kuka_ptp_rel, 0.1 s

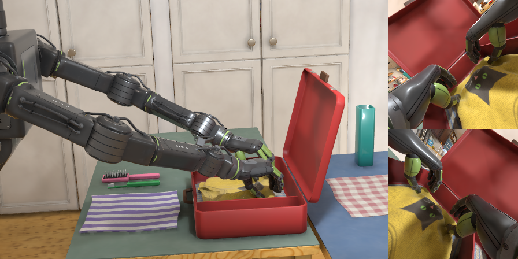R joints 65 18 -92 51 11 -12 71, 711 -66 45, 41 19 -89, 82 36 45, 25, tips 15 27 124, 21 67 125, 4 67 125, -12 67 122, -27 69 109. L joints 62 16 -83 49 23 -12 50, 715 57 47, 41 -19 -89, -81 38 -45, 25, tips 15 -27 124, 21 -67 125, 4 -67 125, -12 -66 122, -28 -69 109. Torso joints 419. Base. Camera 470 -1601 672, 3 96 -28, 100 -5 -5

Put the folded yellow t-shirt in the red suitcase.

R: GRIP(25.1)
L: PTP_REL {A1 -0.18, A2 0.30, A3 0.36, A4 0.70, A5 -0.35, A6 -0.41, A7 0.05}
L: GRIP(24.5)
